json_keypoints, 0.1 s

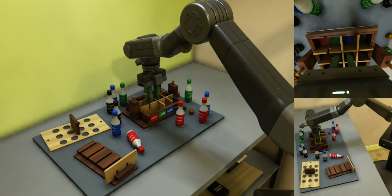R 459 -552 70, -9 10 -99, -72 -69 0, 22. Base. Camera 396 431 621, 8 -87 -48, -100 -8 -2
{"arm": {"points": [469.7, -563.7, 189.0, 474.5, -537.6, 70.0, 444.0, -567.0, 69.9]}, "base": [0.0, 0.0, 0.000]}

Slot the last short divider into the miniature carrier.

{"arm": {"points": [470.3, -558.0, 218.5, 476.1, -532.4, 99.5, 444.8, -561.0, 99.4]}, "base": [0.0, 0.1, 0.000]}
